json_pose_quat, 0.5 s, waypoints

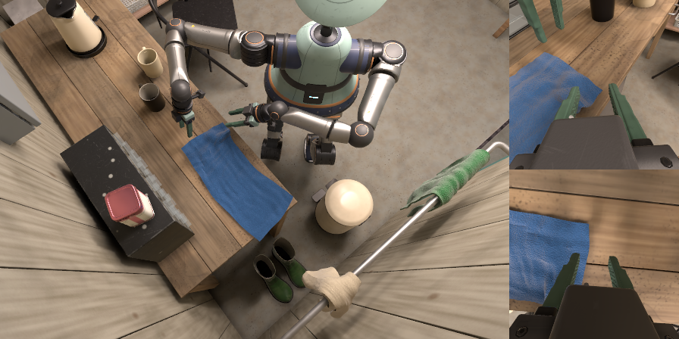R 295 -477 87, 14 -12 -98, -70 -71 -2, 42. L 230 -312 82, -9 -80 -59, -99 11 0, 42. Camera 813 -138 1224, -32 -5 -95, -10 99 -2
{"right": {"position": [0.295, -0.477, 0.087], "rotation": [0.028, 0.921, -0.378, 0.090], "gripper": 0.042}, "left": {"position": [0.230, -0.312, 0.082], "rotation": [0.339, 0.593, -0.665, 0.303], "gripper": 0.042}}

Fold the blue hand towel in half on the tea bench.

{"right": {"position": [0.327, -0.482, 0.021], "rotation": [0.040, 0.902, -0.378, 0.205]}, "left": {"position": [0.220, -0.348, 0.015], "rotation": [0.318, 0.595, -0.662, 0.327]}}
